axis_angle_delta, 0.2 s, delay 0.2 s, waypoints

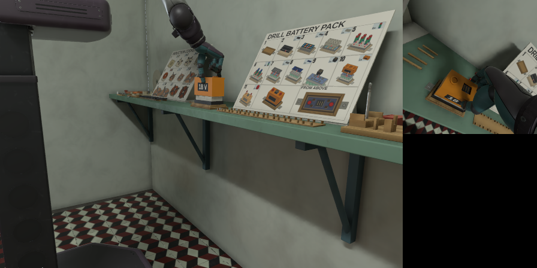R 513 1 904, 7 3 -100, 100 -1 7, 31, tips 13 15 125, 14 76 125, 7 45 62, -10 43 56, -22 42 51. Base. Camera -66 -871 907, 52 83 -19, 85 -53 0

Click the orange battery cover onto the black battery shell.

position: -0.1 0.1 -1.1; rotation: -0.90 -0.39 -0.20 0.2; gripper: 1.5; thumb: 0.4 4.4 -1.5; index: 0.8 -4.2 -1.6; middle: 0.0 -0.1 0.1; ring: 0.1 -0.1 0.1; little: 0.0 0.0 0.0
base: 0.0 0.0 0.0
